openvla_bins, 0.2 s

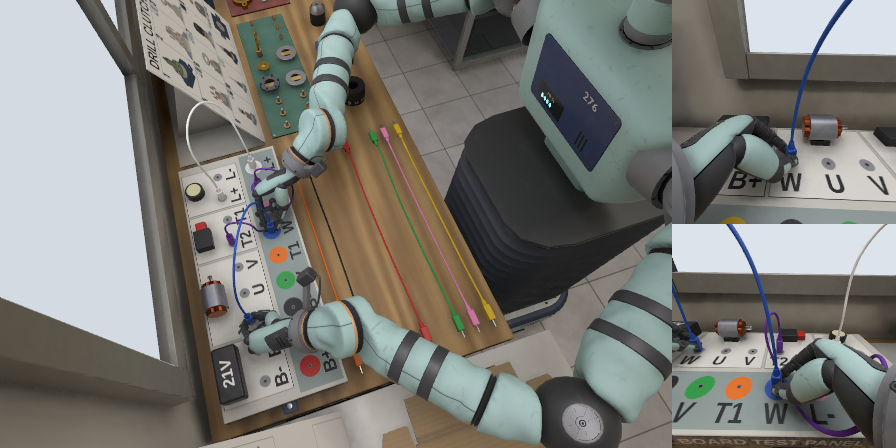R -121 3 788, 0 94 34, -100 -1 5, 0, tips 10 33 104, 13 50 106, 5 38 53. L -141 162 709, -44 -16 88, 77 -58 27, 0, tips 16 -35 102, 14 -52 106, 5 -38 53. Base. Camera 746, -3 -45 -89

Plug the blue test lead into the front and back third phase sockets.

128 128 128 128 128 128 0 128 128 128 128 128 128 128 128 128 128 128 126 128 128 128 0 128 128 128 128 128 129 128 128 128 128 128 128
